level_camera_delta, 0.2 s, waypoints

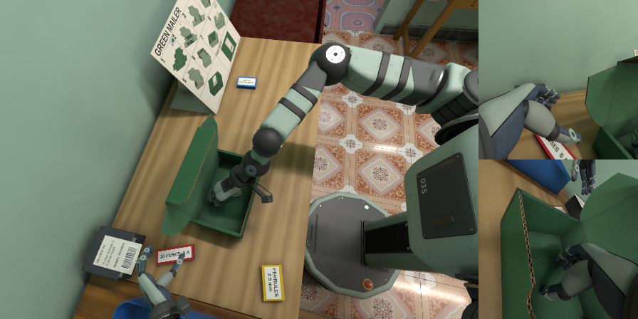R -83 687 166, 0 100 0, -94 -1 -34, 49, tips 12 9 104, 17 70 105, 3 70 105, -11 71 103. L -227 587 7, 13 54 83, 97 11 -23, 70, tips 12 2 105, 18 -81 105, 4 -80 105, -10 -81 102. Base. Camera 1510, -7 92 40, 100 7 0

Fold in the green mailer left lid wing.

R496504475500496500501t500499500i500500500m500499500r500501500 L460502519512487499501t500500500i500499501m500500500r500500500 B500500500
